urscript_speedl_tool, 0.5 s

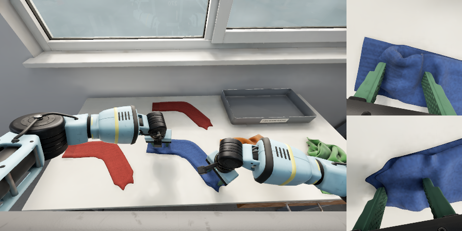R 176 602 200, -1 100 0, -51 0 86, 54. L -64 601 352, 0 99 17, 100 0 -2, 55. Base. Head 0 48. Camera 1380, 0 74 67, 100 0 0

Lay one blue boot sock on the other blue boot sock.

speedl(in_tool([-0.001, -0.015, 0.002, 0.00, 0.00, 0.00]), a=5) # right
rq_move(111) # right
speedl(in_tool([0.001, -0.014, 0.000, 0.00, 0.00, 0.00]), a=5) # left
rq_move(112) # left
set_base([0.000, 0.000, 0.000])
set_head([0.00, 0.00])
